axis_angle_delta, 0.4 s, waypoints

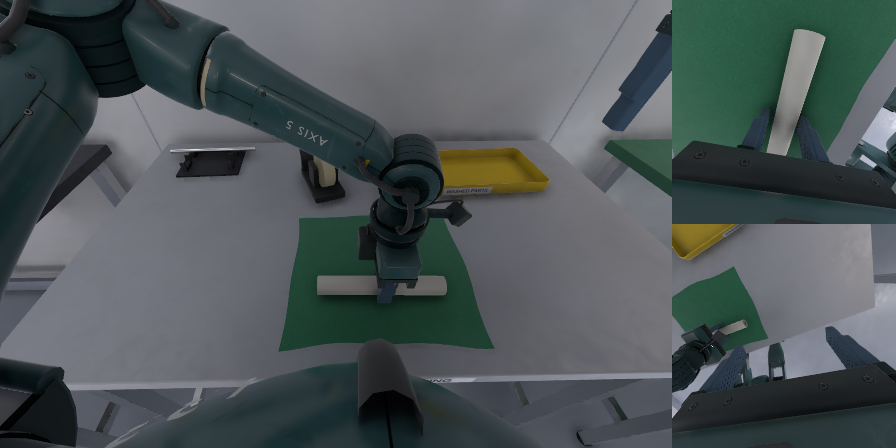R 393 -277 284, 0 0 -100, 0 -100 0, 110. L 352 -30 22, 0 1 -100, -99 -14 -1, 39. Base. Head 8 45. Camera 110 11 390, 70 10 -71, 14 -99 0

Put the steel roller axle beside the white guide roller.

right position: 0.0 0.0 0.0
left position: 3.5 5.0 4.8; rotation: 0.31 -0.94 0.17 3.0
